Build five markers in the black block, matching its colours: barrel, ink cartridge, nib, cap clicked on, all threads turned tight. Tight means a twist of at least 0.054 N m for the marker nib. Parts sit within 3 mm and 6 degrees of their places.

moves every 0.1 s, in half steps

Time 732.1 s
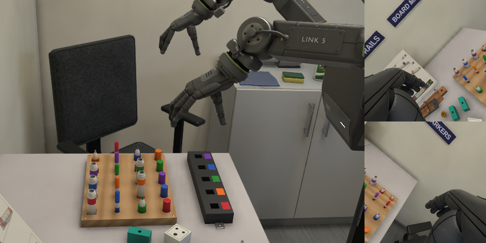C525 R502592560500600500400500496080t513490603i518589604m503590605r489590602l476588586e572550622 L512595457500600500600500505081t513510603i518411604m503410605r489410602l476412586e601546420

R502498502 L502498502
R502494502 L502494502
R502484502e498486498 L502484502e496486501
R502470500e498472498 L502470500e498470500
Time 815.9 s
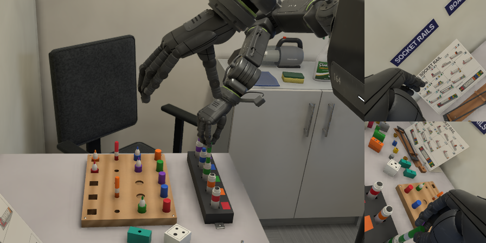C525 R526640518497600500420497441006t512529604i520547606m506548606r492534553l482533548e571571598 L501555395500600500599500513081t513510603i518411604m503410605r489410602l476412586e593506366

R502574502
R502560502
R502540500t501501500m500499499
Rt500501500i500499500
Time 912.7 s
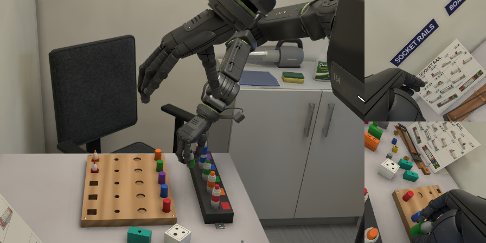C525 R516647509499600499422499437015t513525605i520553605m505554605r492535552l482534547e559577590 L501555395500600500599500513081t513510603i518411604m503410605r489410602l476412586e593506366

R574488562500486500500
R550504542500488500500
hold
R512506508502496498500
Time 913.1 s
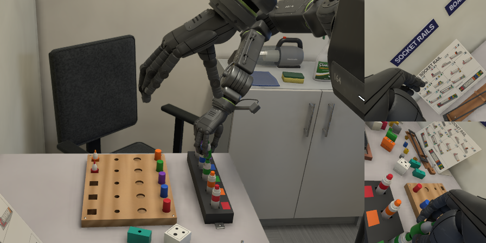C525 R525647517499600499427499432015t513525605i520553605m505554605r492535552l482534547e568571597 L501555395500600500599500513081t513510603i518411604m503410605r489410602l476412586e593506367

hold
hold
hold
hold
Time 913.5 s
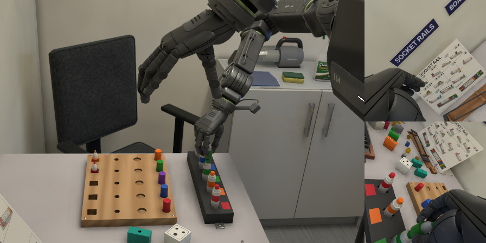C525 R526647518500600500427500431015t513525605i520553605m505554605r492535552l482534547e568571597 L501555395500600500599500513081t513510603i518411604m503410605r489410602l476412586e593506367

hold
R502504500501500504500
R504508499501500506500
R504516499501500506500
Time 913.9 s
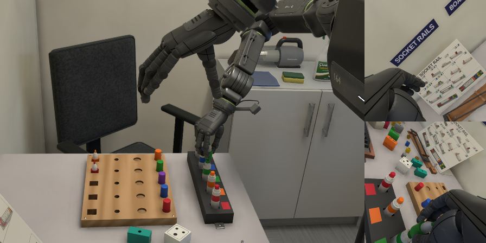C525 R526648518499600500427499432015t513525605i520553605m505554605r492535552l482534547e568571597 L501555395500600500599500513081t513510603i518411604m503410605r489410602l476412586e593506367

R504520499
R504520499
R502514500
R502508500
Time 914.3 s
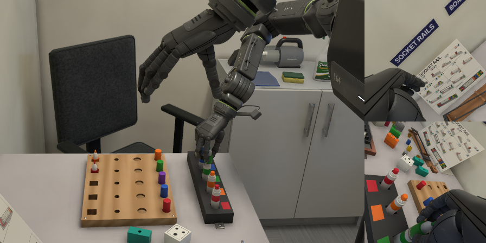C525 R526651518497600500427498431015t513525605i520553605m505554605r492535552l482534547e568573596 L501555395500600500599500513081t513510603i518411604m503410605r489410602l476412586e593506367

hold
hold
hold
hold
R502500500500540500500t502505499i499497499m500498499r500500499
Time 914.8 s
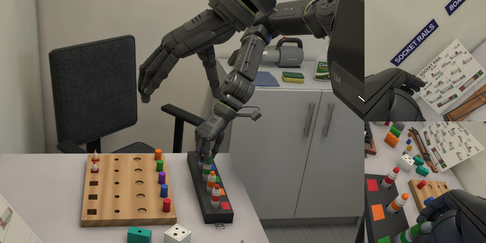C525 R526651518497600500427498431015t513525605i520553605m505554605r492535552l482534547e568573596 L501555395500600500599500513081t513510603i518411604m503410605r489410602l476412586e593506367

R502500500500578500500t501504499
R500500500500610502500t500501500i500499500m500499500r500499500e484564468
R500498500500610502500t500499500i500501500m500501500r500500501
R500498498498560502500t500499500i500502500m500502500
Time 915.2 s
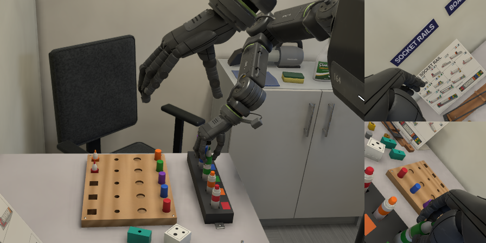C525 R526651518498600502403499476016t513525605i520553605m505554605r492534552l482534547e567582592 L501555395500600500599500513081t513510603i518411604m503410605r489410602l476412586e593506367

R502498500500494502500t500498500i500503500m500503500
R502500502500430502500t500497500i500503500m500503500
R505500503502392502500t500495500i500505500m500504500
R505500503500378502500r500500501l500500501
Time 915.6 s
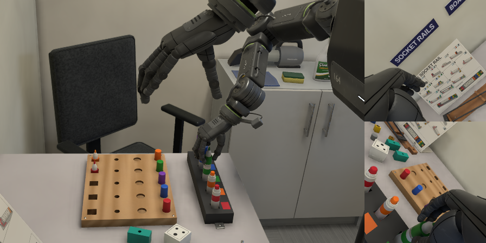C525 R526652518498600502410499455023t513522605i520557605m505558605r492535552l482534547e568578594 L501555395500600500599500513081t513510603i518411604m503410605r489410602l476412586e593506366

R505496503500378500500r500500502
R500494502498390500500r500499502l500500501e466438502
R498494500496404503500r500500502l500500501
R494496501496414503500r500500501
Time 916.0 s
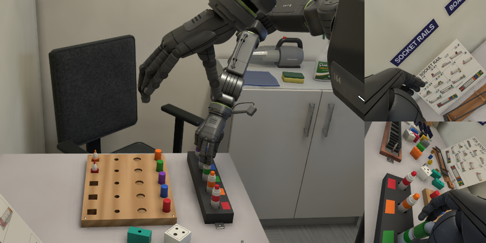C525 R527652518497600501452500412027t513519605i520559605m505559605r492534554l482534548e564568595 L501555395500600500599500513081t513510603i518411604m503410605r489410602l476412586e593506367

R494496503500416502500r500500501
R496496503500410502500e459496477
R500494500500400500500
R502496498498386500500l501499501
